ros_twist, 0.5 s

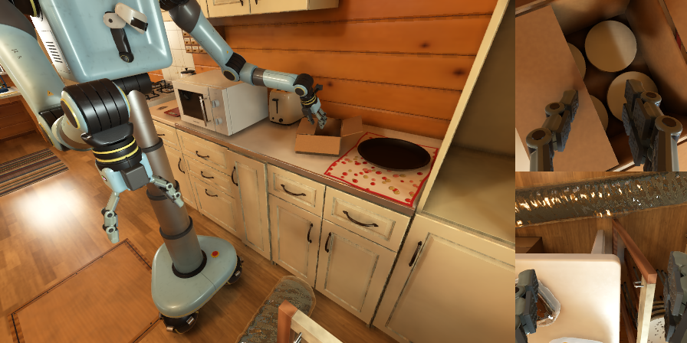R 515 -240 249, 0 0 -100, 0 100 0, 104. L 419 620 128, 6 50 -86, 100 -3 5, 44. Camera 922 -343 576, -58 61 -55, 75 65 -7

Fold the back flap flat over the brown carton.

right_twist: {linear: {x: 0.000, y: 0.000, z: 0.000}, angular: {x: 0.00, y: 0.00, z: 0.00}}
right_gripper: {position: 0.104}
left_twist: {linear: {x: 0.137, y: -0.055, z: 0.043}, angular: {x: 0.67, y: 0.74, z: -0.54}}
left_gripper: {position: 0.043}
